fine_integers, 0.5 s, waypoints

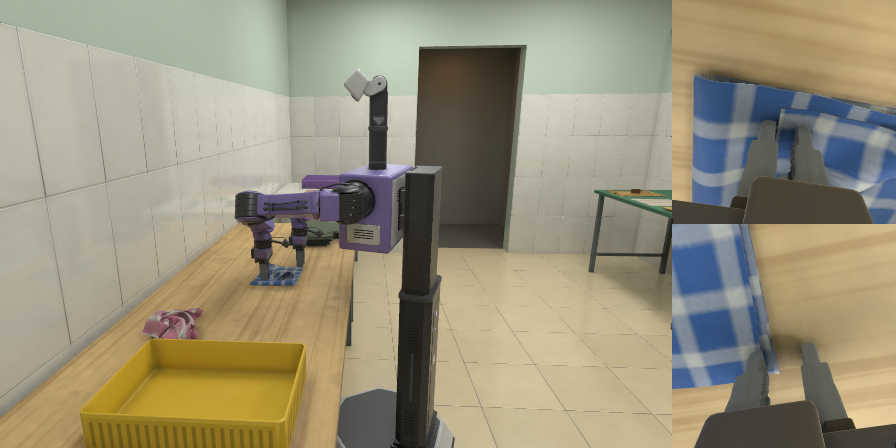R 424 -155 20, 0 0 -100, 30 -95 0, 29. L 488 31 16, 2 -4 -100, 29 -96 4, 15. Base. Camera -349 1407 616, 35 -90 -24, -93 -36 -1
42359,-15518,2038,31039,4790,37,2895,48787,3124,1615,30714,4482,156,1481,0,0,0

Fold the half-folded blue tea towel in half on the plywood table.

42486,-15803,2936,31044,4787,19,2895,48774,3285,2901,30736,4418,139,2900,0,0,-1
